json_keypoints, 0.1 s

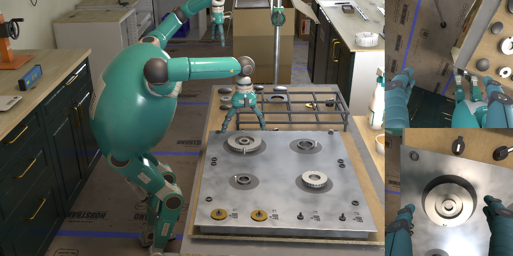R 302 -533 124, -1 1 -100, 99 -10 -1, 126, tips 0 -75 146, 12 74 147, -12 74 146. L 446 242 231, 0 1 -100, 0 -100 -1, 126, tips 0 75 145, 12 -74 147, -12 -74 147. Base. Camera -194 -1904 868, 19 87 -45, 97 -24 -5
{"right": {"points": [302.9, -534.6, 243.6, 229.3, -525.8, 124.3, 374.6, -540.9, 122.9], "thumb": [0.0, -74.9, 145.8], "index": [11.5, 73.9, 146.6], "middle": [-11.5, 74.1, 146.4]}, "left": {"points": [445.9, 241.1, 350.7, 446.0, 168.8, 230.3, 445.8, 314.9, 231.2], "thumb": [0.0, 75.1, 145.4], "index": [11.5, -74.0, 146.6], "middle": [-11.5, -74.0, 146.6]}, "base": [0.0, 0.0, 0.000]}

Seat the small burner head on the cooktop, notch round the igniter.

{"right": {"points": [304.9, -529.6, 244.1, 231.3, -521.0, 124.7, 376.7, -535.8, 123.5], "thumb": [0.0, -70.8, 145.9], "index": [11.5, 69.9, 146.7], "middle": [-11.5, 69.6, 146.4]}, "left": {"points": [446.0, 241.1, 350.8, 446.1, 168.7, 230.3, 446.0, 314.8, 231.2]}, "base": [0.1, 0.0, 0.000]}
